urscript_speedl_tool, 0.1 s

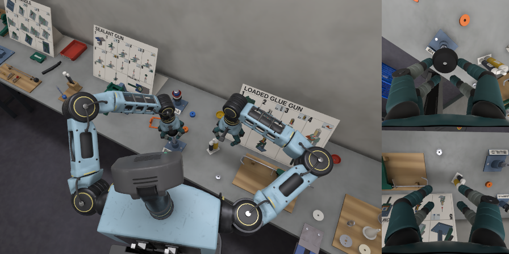R 107 954 519, -5 100 1, -88 -4 48, 46, tips 19 -31 131, 19 32 131, -19 31 131, -19 -31 131. L -128 1026 578, 4 100 -1, 98 -4 20, 41, tips 19 28 130, 19 -29 131, -19 -17 129, -19 17 128. Base. Camera 1180, -4 86 51, 100 5 0

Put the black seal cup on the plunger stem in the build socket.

speedl(in_tool([0.000, 0.000, 0.000, 0.00, 0.00, 0.00]), a=5) # right
rq_move(149) # right
set_thumb([0.000, 0.000, 0.000]) # right
set_index([0.000, 0.000, 0.000]) # right
set_middle([0.000, 0.000, 0.000]) # right
set_ring([0.000, 0.000, 0.000]) # right
speedl(in_tool([0.003, 0.005, 0.047, 0.00, 0.00, 0.00]), a=5) # left
rq_move(195) # left
set_thumb([0.000, 0.000, 0.000]) # left
set_index([0.000, 0.000, 0.000]) # left
set_middle([0.000, 0.000, 0.000]) # left
set_ring([0.000, 0.000, 0.000]) # left
set_base([0.000, 0.000, 0.00])
